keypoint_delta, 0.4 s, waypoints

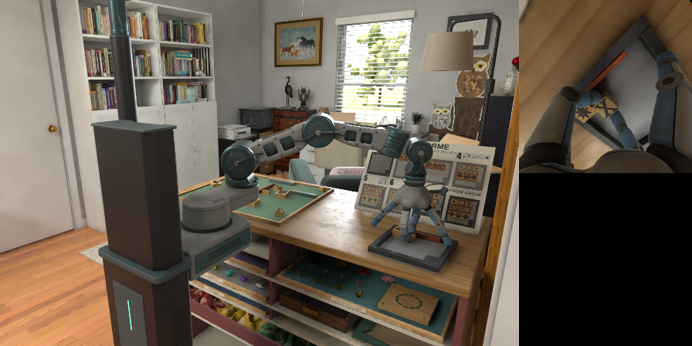R 457 471 1024, 0 100 0, -64 0 -77, 30, tips 0 -24 158, 111 0 148, 0 25 158, -111 0 149. Base. Camera 500, 0 26 97, 100 1 0

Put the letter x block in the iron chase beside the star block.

R500500500506500508494500492t500494500i502500499m500506500r498500499 B500500500
